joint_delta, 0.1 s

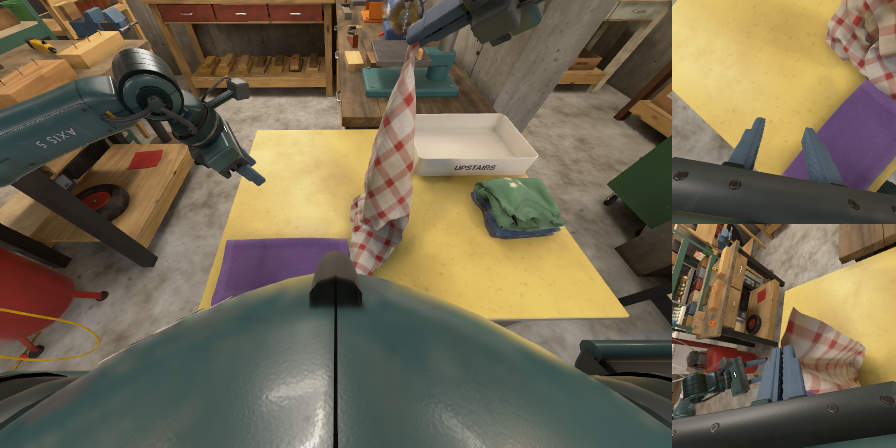R joints 97 55 -67 114 -88 61 58, 493 -113 1221, 55 60 -58, 29 -79 -54, 2. L joints 78 56 -73 117 -101 76 -1, 467 170 1006, 31 -28 -91, -86 -50 -14, 44. Torso joints 406. Base. Head 0 54. Camera 102 0 1324, 58 0 -81, 0 -100 0

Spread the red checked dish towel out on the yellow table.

R498501501501501496501498 B500500500 E500500
